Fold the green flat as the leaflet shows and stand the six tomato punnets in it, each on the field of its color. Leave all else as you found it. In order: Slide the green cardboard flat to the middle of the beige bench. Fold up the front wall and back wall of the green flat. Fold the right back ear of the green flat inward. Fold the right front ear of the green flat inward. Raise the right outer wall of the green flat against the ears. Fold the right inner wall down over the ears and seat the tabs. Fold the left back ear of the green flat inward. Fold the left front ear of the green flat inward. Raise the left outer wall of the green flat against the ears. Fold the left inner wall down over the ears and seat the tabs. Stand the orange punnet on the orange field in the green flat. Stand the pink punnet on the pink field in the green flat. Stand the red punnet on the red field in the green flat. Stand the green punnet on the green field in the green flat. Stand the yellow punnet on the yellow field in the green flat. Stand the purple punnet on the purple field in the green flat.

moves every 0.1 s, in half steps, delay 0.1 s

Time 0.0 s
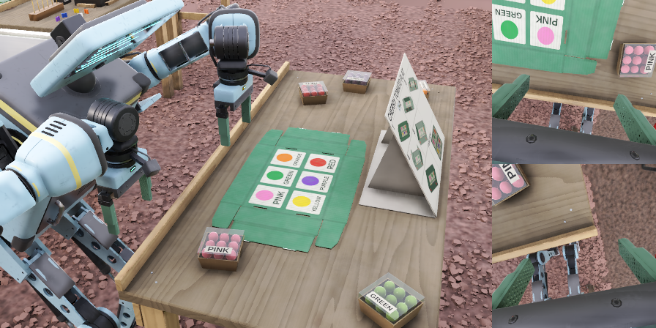C532 R432667466500600500461500408110e382625407 L485651522500600499461500408110e481612598

hold
E510499
E534498
E568496
E600494
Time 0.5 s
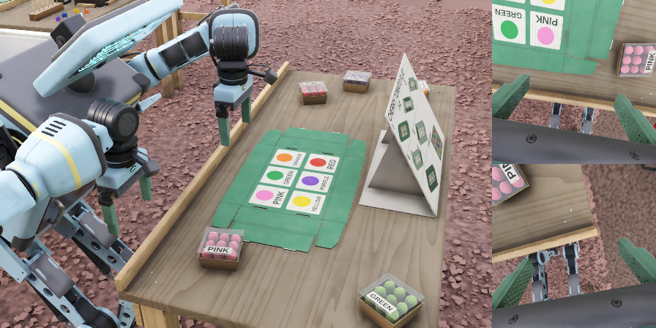C532 R432667466500600500461500408110e382625407 L485651522500600499461500408110e481612598

E620492
E624492
E611492
E582494
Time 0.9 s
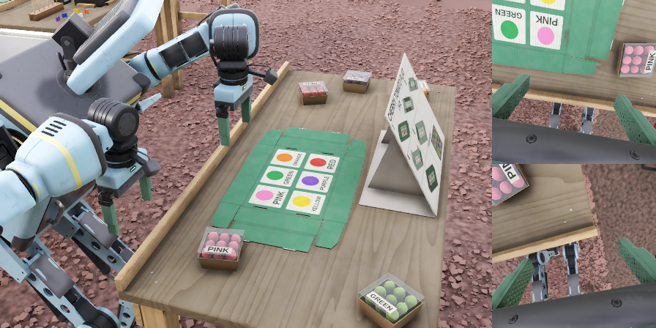C532 R432667466500600500461500408110e382625407 L485651522500600499461500408110e481612598

hold
hold
hold
hold
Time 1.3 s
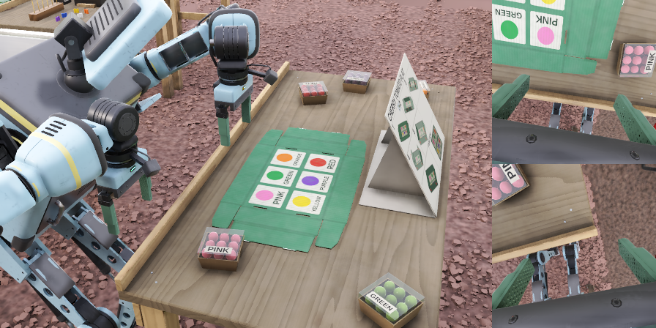C532 R432667466500600500461500408110e382625407 L485651522500600499461500408110e481612598

hold
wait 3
B501503501
B502506502
B503510503
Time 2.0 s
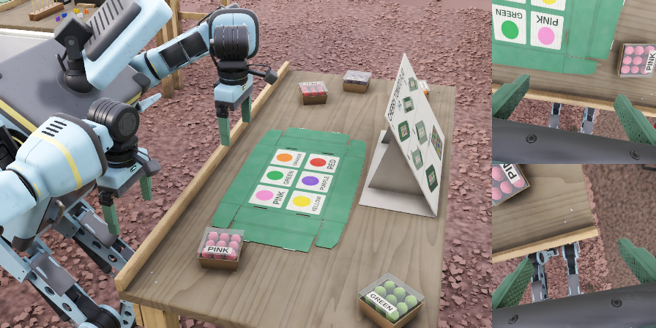C532 R432667466500600500461500408110e382625408 L485651523500600500461500408110e481612599

B504514504
B506517505
B507520506
B507523506
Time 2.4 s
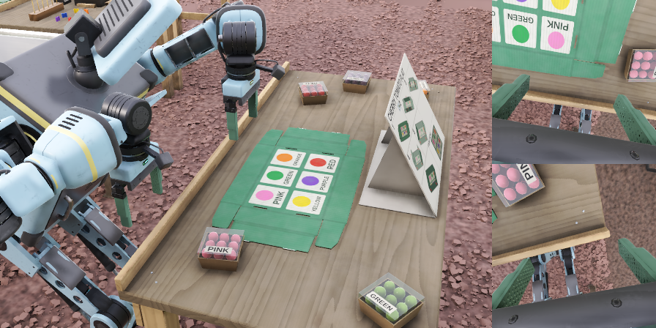C532 R438667473500600500463500407110e388625413 L490651530500600499463500407110e484612605

B508526507
B509529508
B510531509
B510533510
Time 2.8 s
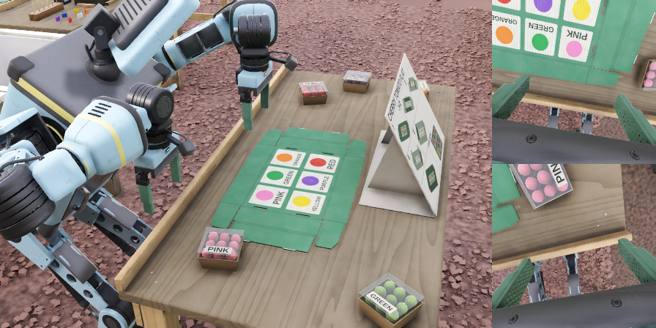C532 R447667484500600500465500406110e398625422 L499651542500600499465500406110e491612616

B511535510
B511536510
B511537511
B512538511
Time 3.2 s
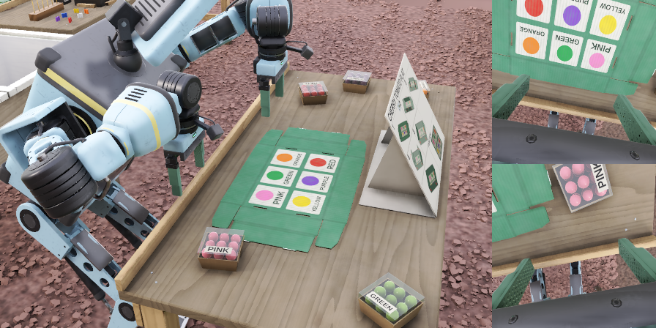C532 R460667499500600500468500405110e413625435 L510651559500600499468500405110e499612632

B512538511
B512538511
B512538511
B512537510
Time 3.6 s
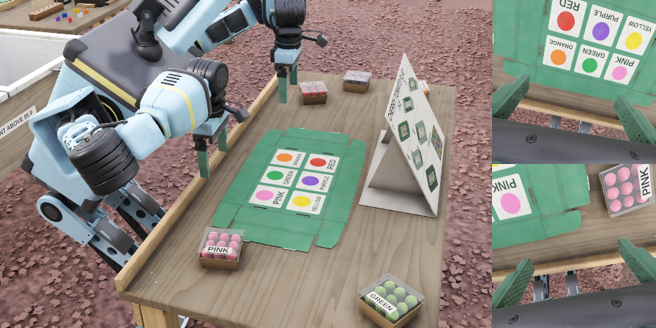C532 R473667516500600500471500404110e428625451 L521651578500600499471500404110e507612651

B511536510
B511535510
B510533510
B509531509
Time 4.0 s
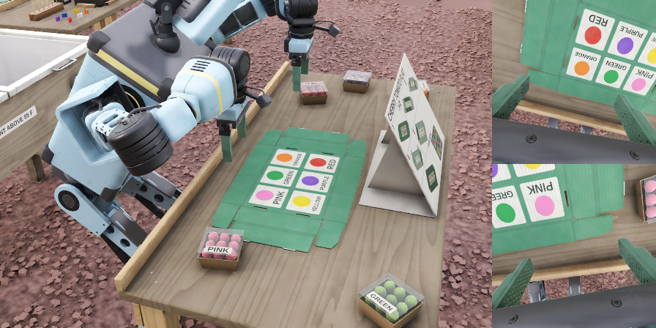C532 R485667532500600500474500403110e442625466 L530651595500600499474500403110e515612668

B509529508
B509526508
B508524507
B506521506
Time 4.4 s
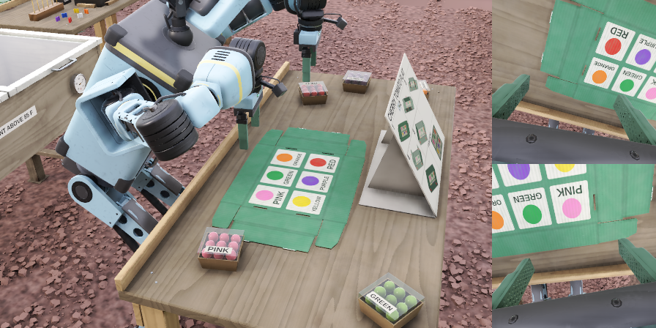C532 R494667545500600500477500403110e453625478 L538651610500600499476499403110e521612682

B505517505
B504514504
B503510503
B503507502
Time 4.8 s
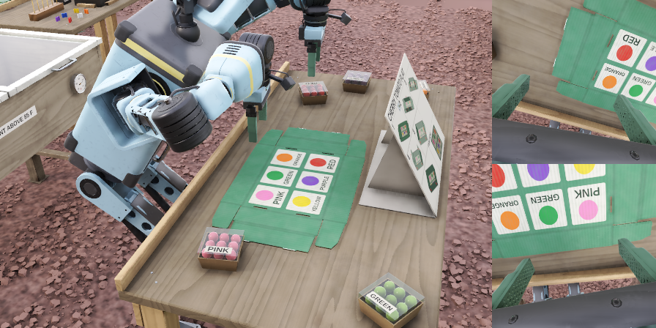C532 R499667553500600500478500402110e459625486 L541651618500600499478499402110e524612691

hold
hold
hold
hold
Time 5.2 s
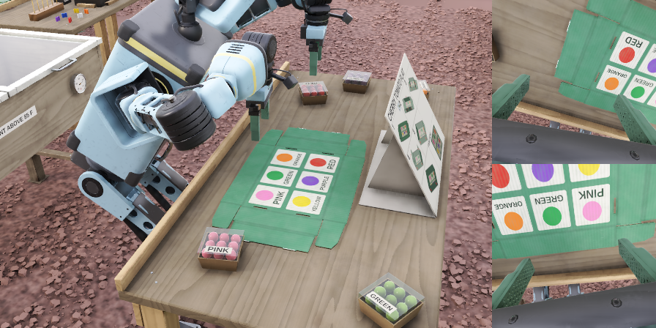C532 R500667554500600500478500402110e461625488 L542651619500600499478500402110e525612693

hold
hold
E489501
E463502
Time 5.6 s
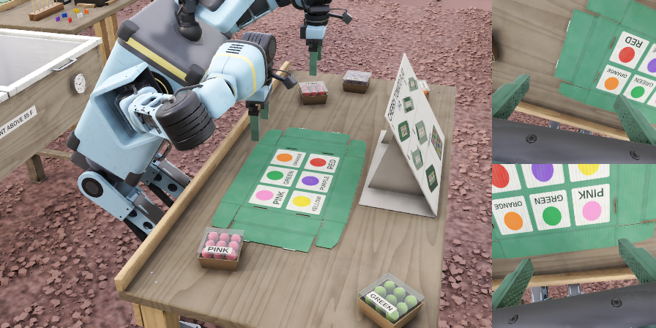C532 R500667554500600500478500402110e461625488 L542651619500600499478500402110e525612693

E428502
E399503
E383503
E386503
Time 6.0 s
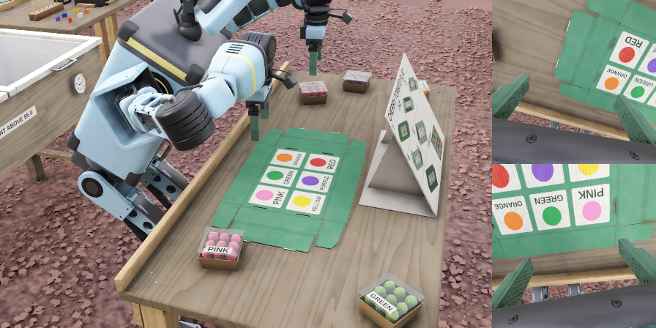C532 R500667554500600500478500402110e461625488 L542651619500600499478500402110e525612693

E406503
E440502
hold
hold
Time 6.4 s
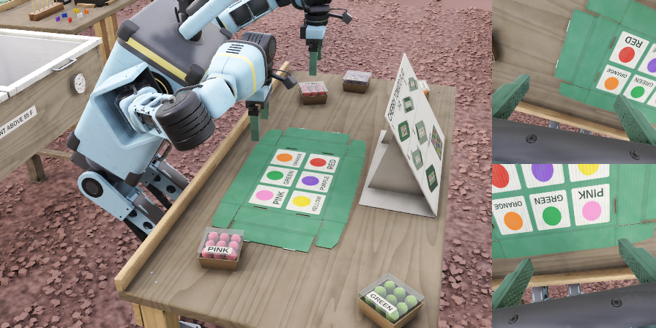C532 R500667554500600500478500402110e461625488 L542651619500600499478500402110e525612693

hold
hold
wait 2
R522480497508514498500
R546460494516528496500
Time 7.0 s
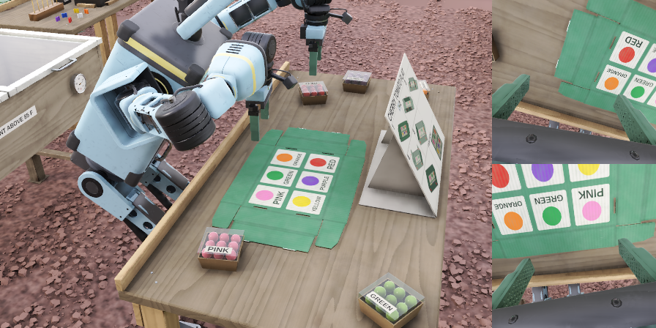C532 R500667554500600500478500402110e461625488 L542651619500600499478500402110e525612693

R555454491518534498500
R554456494518534498500
R554454494518534496500
R554454494518534496497e503490505
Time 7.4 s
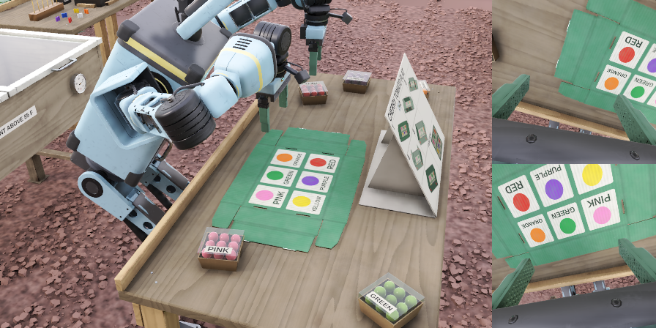C532 R511658553503599512456512411110e461624488 L542651619500600499478500402110e525612693

R555458491518534496500e501490504
R557460491519534496500e504488507
R557460491519532496500
R558460493518532496500
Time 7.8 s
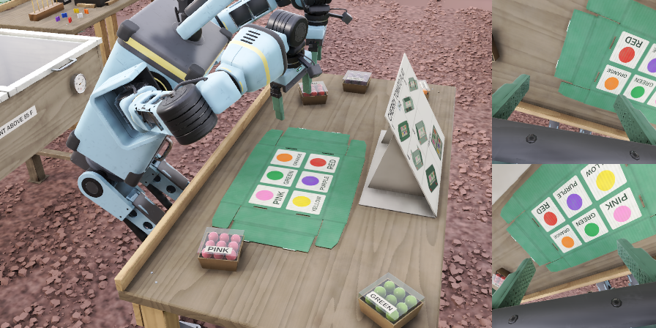C532 R523648551510596524435525428107e462622489 L542651619500600500478500402110e525612693

R560462492518534496500
R560464492518534496500
R559466490518532498500
R561466490518534496497
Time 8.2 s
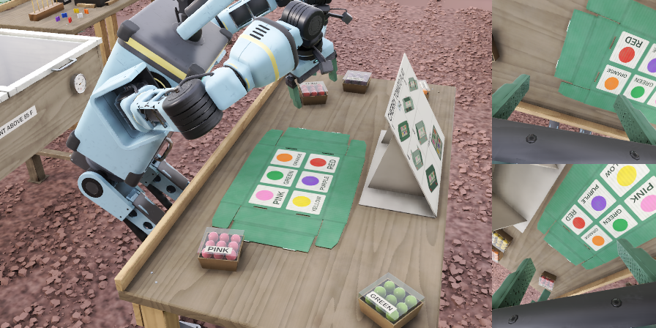C532 R536640549520592533420535451107e465621492 L542651619500600499478500402110e525612693

R563468490518534496500
R563470490518534496500e514488515
R564472492518534496500e514488517
R563472490518534496500e517490519
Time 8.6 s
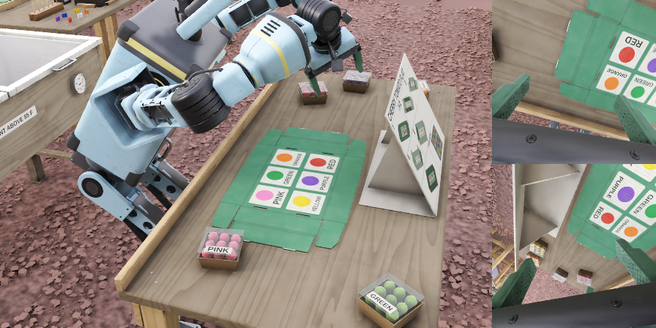C532 R550633547531587539412542478104e469619496 L542651619500600500478500402110e525612693

R565474489518532496500
R565472489519532496497
R565476489519534496497
R565478489518534496500
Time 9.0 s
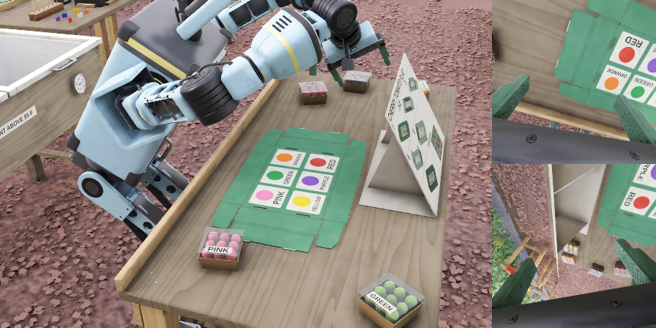C532 R564627545544580541411545507103e474617500 L542651619500600500478500402110e525612693

R567480489518534496500
R569482488518534496500
R569482488518534496500
R567482489518534496500
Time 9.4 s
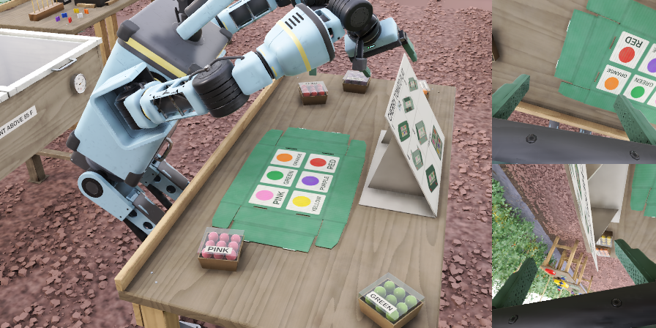C532 R579622542556573539418544535101e480616507 L542651619500600500478500402110e525612693

R567482489518534496500
R563484488516532496500
R539490493510520498500
hold
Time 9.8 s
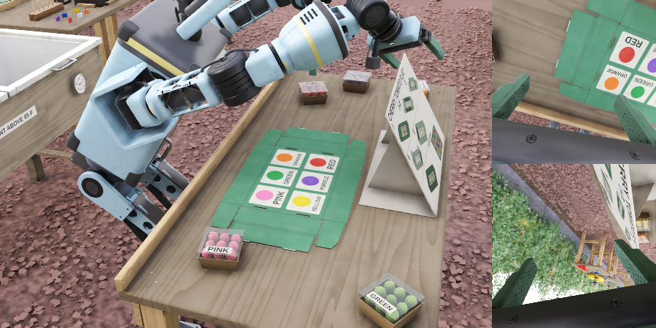C532 R593618540567567532431540560101e487615517 L542651619500600500478500402110e525612693

hold
hold
hold
hold
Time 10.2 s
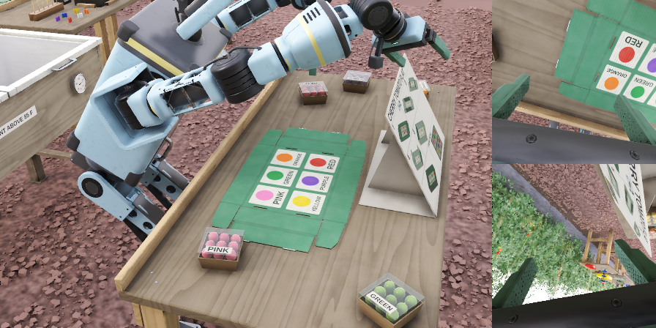C532 R595618539568566531433539563101e488615519 L542651619500600499478500402110e525612693

R460518497495498507497 L495516487500484500500
R420538492489494517500e446500424 L488532476500468500500
R402546485488494519500e437500422 L485538469500462500500
R402548492488492521500e440500436 L485538471500460500497
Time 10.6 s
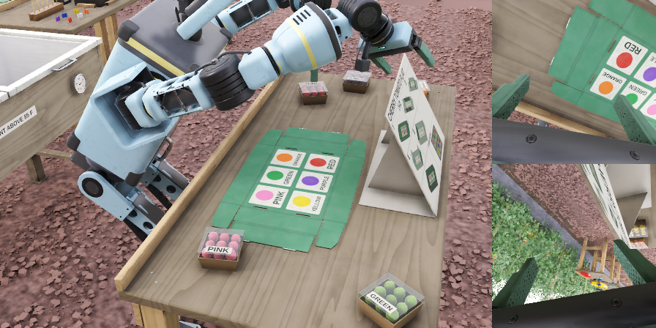C532 R584623538562572529429537559098e482615510 L541656616500600500493500400110e525613691

R404550493488492521500 L487540472500462500500
R408552492488494521500 L487538472500462500496
R407554488488494521500 L487538470500462500500
R409556488488492521497 L485538471500462500497
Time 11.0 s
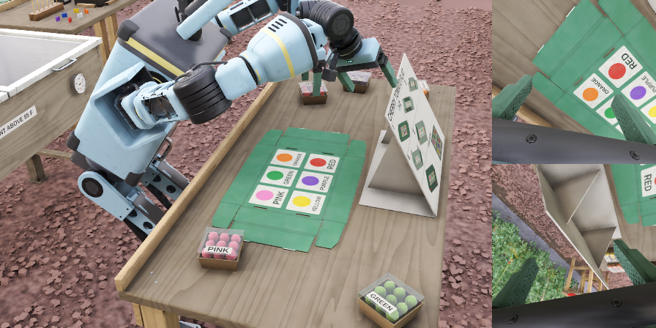C532 R564634536550583525421532553098e470616498 L538664609500600500523500403103e526614686

R411560490488492521500 L485538473500462500500
R414564491488492521500e465530465 L487538472500462500496e500500473
R416566491488494521500 L487538472500462500500
R419568488486494522500 L487538472500462500497
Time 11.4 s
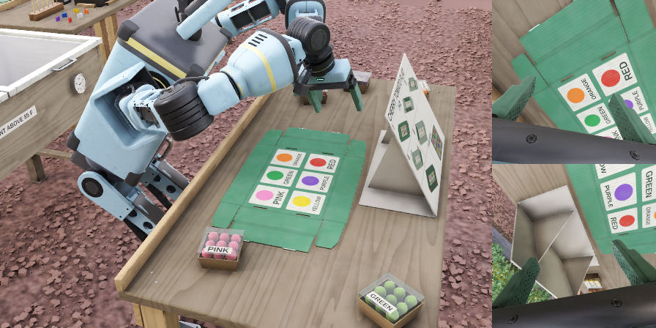C532 R545647534536591520414524546095e460620489 L535673603500600500550500414096e527615680

R424572489488492519500 L488542476500462500500
R426576488488494519497 L490542476498462500497
R427576488488494521500 L491544478500462500500
R432576489488494521500 L491542479500462500500
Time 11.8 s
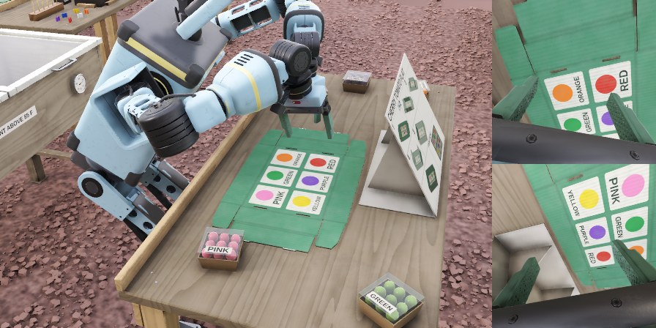C532 R528663531522597512410515540092e453626483 L532682597500600500573500432090e528617675

R434580490488494521500e478520486 L492544481500462500500e500508475
R439582492488494519500e483518489 L492546481500462500500e499506476
R450590497488494519500e496524493 L492546483500464500500
R464596502489494517500e510526498 L494546485500468500500
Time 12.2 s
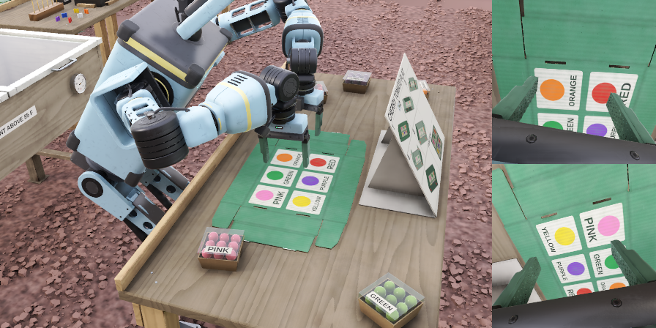C532 R513681529506600503406505535092e448631480 L531692593500600500590500456090e528619669

R479600509494496510497e515526501 L495548489500480500500
R491594512499498504497 L496544491
R496558509 L496526493
R499518504
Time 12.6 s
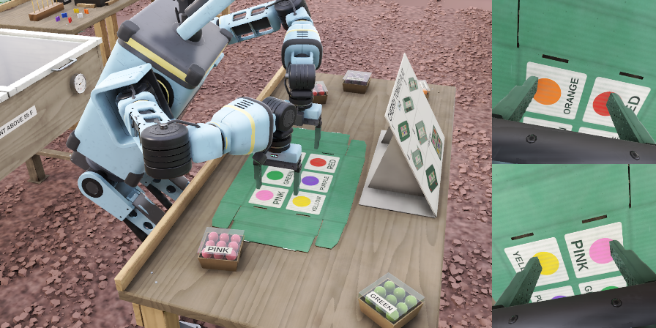C532 R509702531499600500405499532089e451637480 L530702591500600500594500467090e528623664

L500500500
hold
hold
hold
R500528500 L502524498
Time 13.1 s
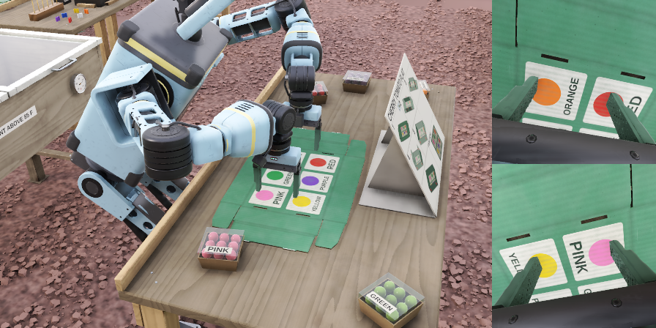C532 R509702531500600500405500532089e451638480 L530702590500600500594500467090e528624664

R500554502 L503544495
R502550500 L503544495
R503530503 L501528504
R503514532 L504514534
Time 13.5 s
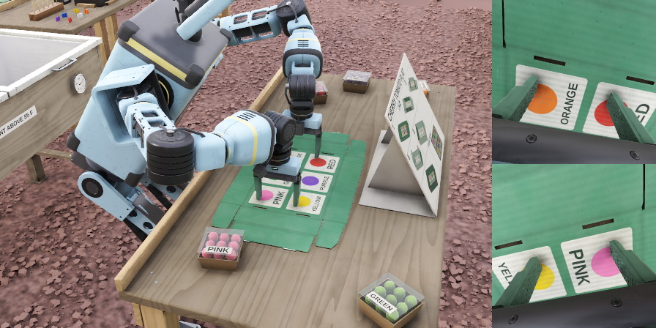C532 R509710531499600500405499532089e452642480 L530709589500600500594500467090e529628662

R508512564500500500500 L508514564500500502500
R512512579e562492531 L513514581e507490566
R515512581 L513514581
R512512577 L510514580
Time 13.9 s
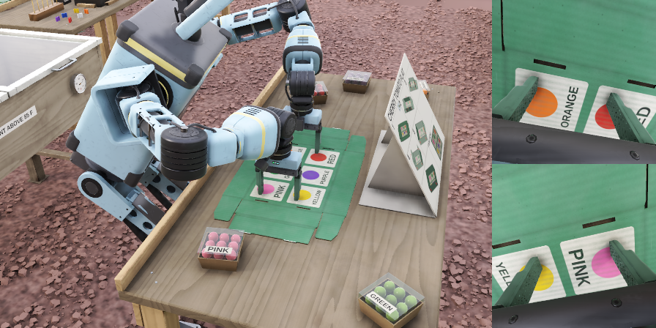C532 R511711542500600499405500532088e461641484 L532709600501600499594499467090e531626672

R512512577 L510512580
R512512579 L510512580
R513510575e555496545 L509512576
R507506548 L505508548
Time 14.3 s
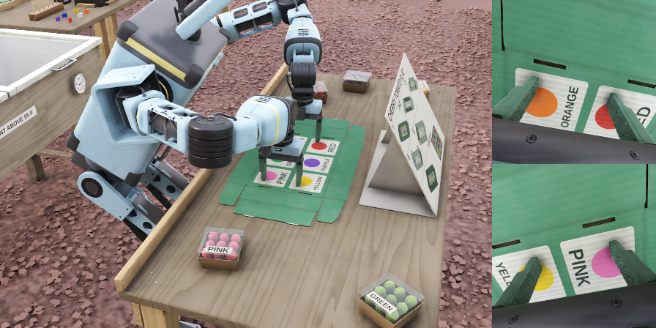C532 R513711558500600499405500532088e474640493 L534709616501600499594499467090e530625688

R506494517 L500496516
R519462496 L487464489
R540432487500500502500 L474434467500500500500e488458476
R566442485501500504500 L452444450500500498500
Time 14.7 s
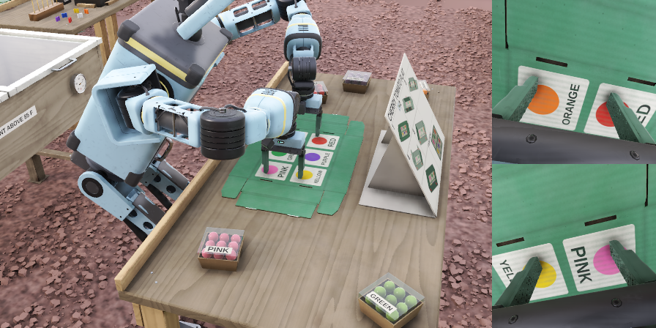C532 R516708563500600500405500532089e478637497 L534706621500600500594500467090e529623693

R591474487503500503500 L435474439500500498500
R606494490 L429492432500500498500
R609498491500500502500e547504553 L427496431
R607498492501500504500 L423498433500500498500e487484417
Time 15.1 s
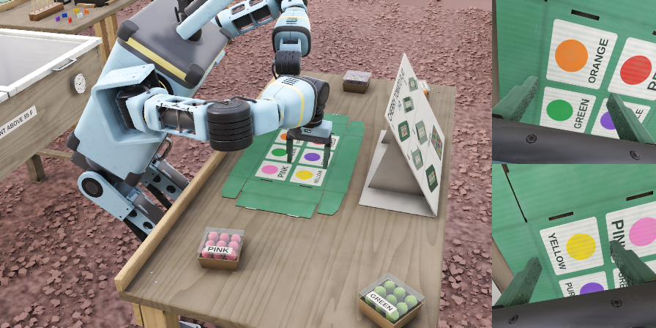C532 R534700561497600501406497533089e484636503 L521699608502600499594498467090e527616680

R601498491 L423498433e480482414
R562500494 L425498431498500498500
L425500431498500498500
L425500431500500498500
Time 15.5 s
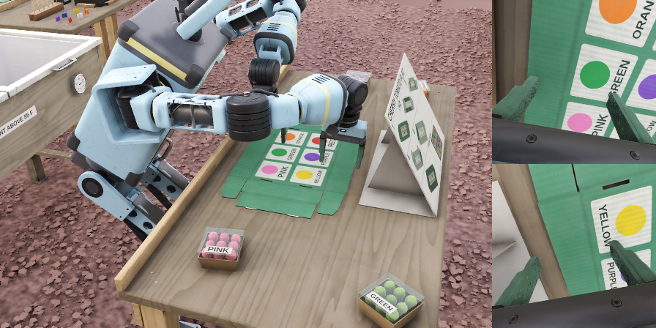C532 R554699559495600502406494533089e493637514 L504698593503600499594497467090e523613661

L430498436500500498500
L458498460
L487500489
hold
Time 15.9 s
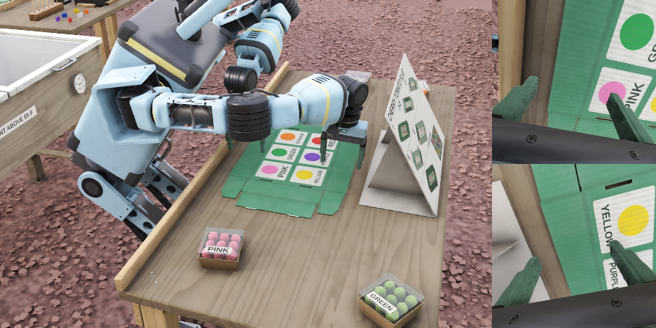C532 R554699559495600501406495533089e492637514 L490698580505600499594495467090e517613646

hold
R497536507 L504534501
R496568511 L506566501
R496566509 L508564500e511540485
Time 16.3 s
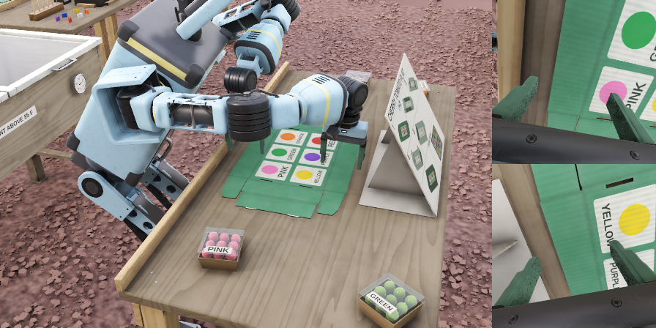C532 R554702559496600501406496533089e493639514 L490701580504600498594495467090e518614645

R495542505 L506542499e515540494
R494520501 L502520500e513528501
hold
L502508500500500498500
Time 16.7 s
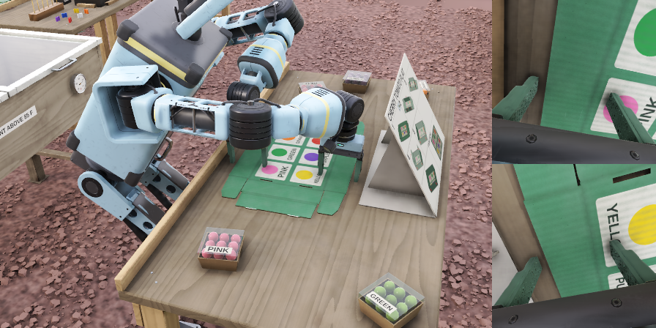C532 R553711561497600501406497533089e493643514 L491710580504600498594496467089e521622644

hold
R494510501 L504508499
R483508506 L515508494
R472508511 L527508492
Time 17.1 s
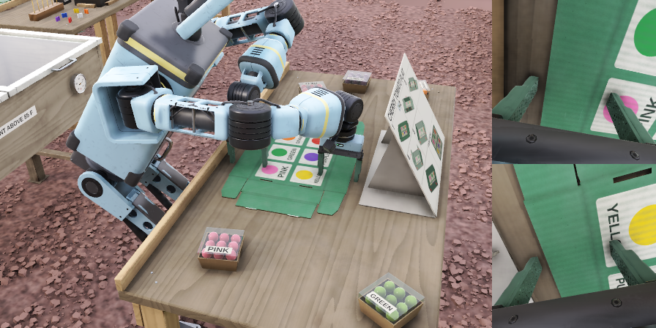C532 R553711561497600501406497533088e493643514 L491710580503600499594496467089e521623644

R473508508 L529508491
R481506506 L523506493500500500500
R483500506497500495500 L519502494502500508500
R485496506494500483497 L519496494506500519500
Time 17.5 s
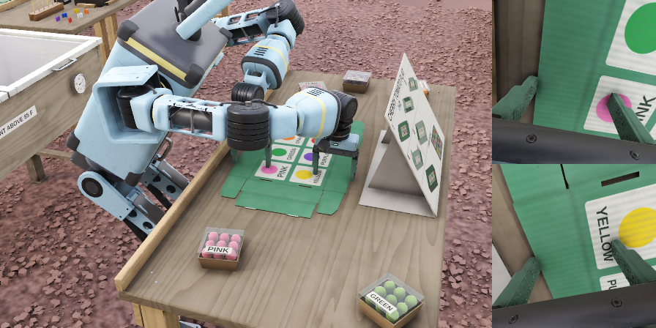C532 R550711562499600500405499533092e492643512 L493710580501600499594498467091e521624644

R485494506491500478500 L521494493508500525500
R483492506492500481500 L523492493507498523500
R477484507501500504500 L526484490500498500500
R474478510510500524500 L532476488491498479500
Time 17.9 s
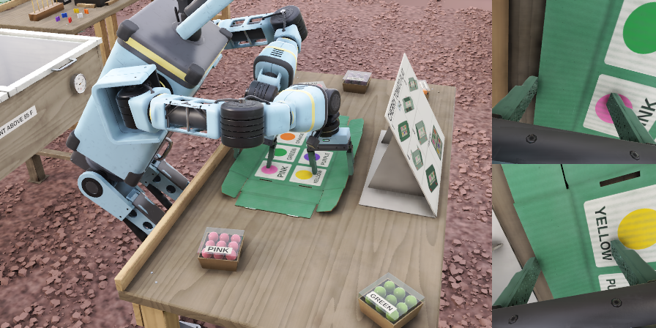C532 R549708562515599494407516532094e489639509 L494707579485599505593516467092e524629646

R478482511509500522500 L527480492491498479500
hold
R484504510502498508500
R483508508502498508506 L521498495499500494505
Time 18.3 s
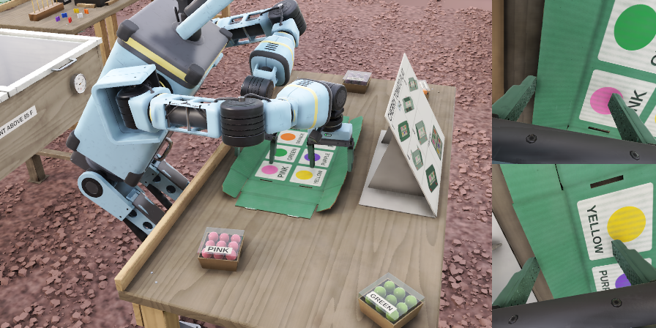C532 R548704562507600498406507533094e489638509 L495704579493600502594507467094e523625647

hold
L519498496
R489508507 L516498496
R510508500506500515500 L495498503494500485500
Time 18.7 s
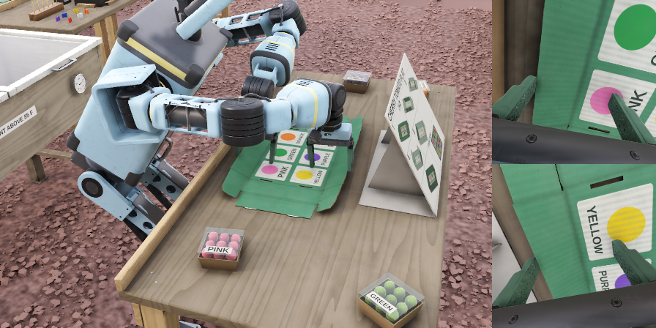C532 R548704562507600498406508533094e489638509 L495704579493600502594507467094e523625647

R531510491507500521500 L474502512493500479500
R533526490e521516530 L470522513e484480483
R517542494501500504500 L481542506499500496500e492502481
R486534503 L513532495
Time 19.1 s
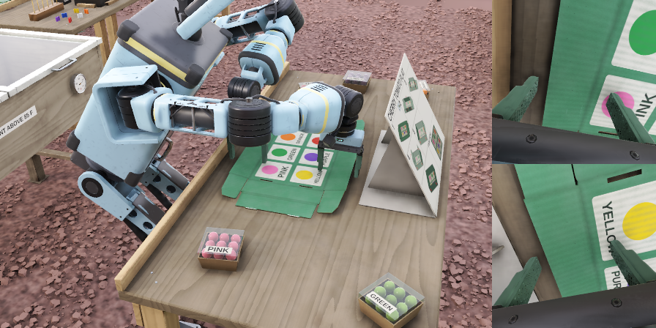C532 R553709561497600501406497533090e493641514 L491708581503600499594497467089e521621645

R464512512499500496500 L538510487500500502500
R466498512495500487500 L532500488506500515500
R479494507491500478500 L519494494511500528500
R481494506491500478500 L521492493508498527500
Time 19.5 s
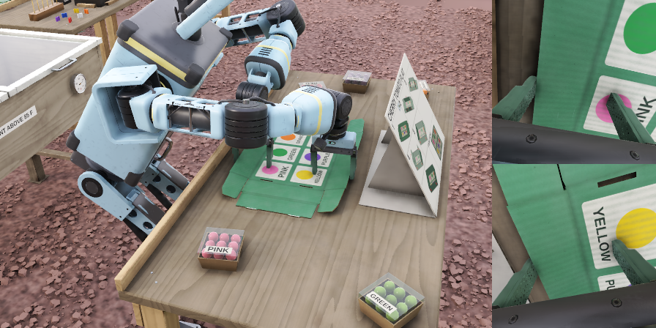C532 R550710562506600498406507533094e491641511 L494709579495600502594505467090e522624645

R479494507495500487500 L523492493504498518500
R478484509502500510500 L527482492497498495500
R474472510511500528500 L529470491492498475500
R466464514512498532500 L527462492489498470500
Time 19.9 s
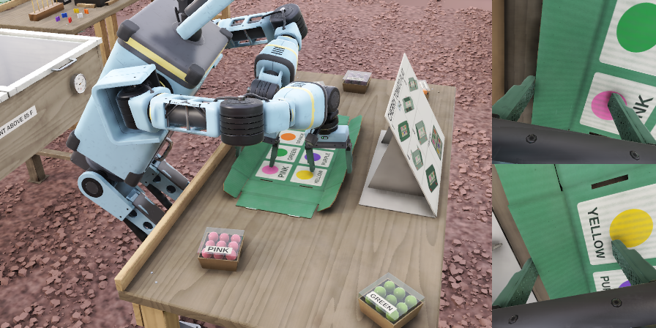C532 R548706562511599496406512533094e489637509 L496705579489599504594511467093e524628647

R462466515510498526472 L521468493490500474500
R470484513506500515500 L515480494494500485500
R483504506501500506460
R494526501500500500471
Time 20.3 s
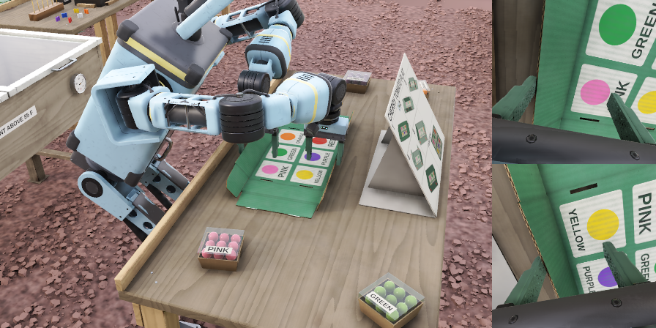C532 R543700564498600501406498533065e489636509 L498700578503600499594496467091e521619647

R504538499499500496466
R511534495
R511526495500500502467e508510508 L506496499499500496477
R513518495501500506500e506504509 L514486497498500492500
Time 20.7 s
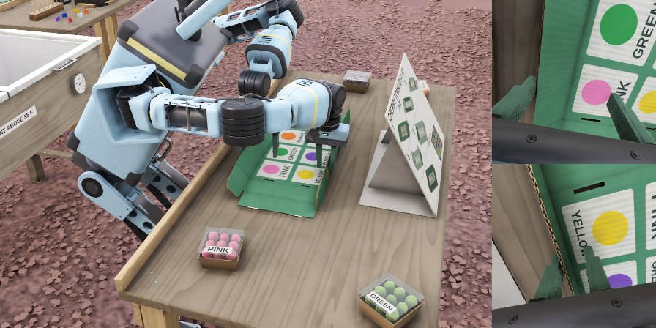C532 R545705563502600500405502532020e489638509 L499700578504600498594496467091e521619647

R507512496502500508500 L521480493495500487460
R498512500 L529488491494500481468
R498512500501502506500 L534506488493500477471
L538524487494500483500
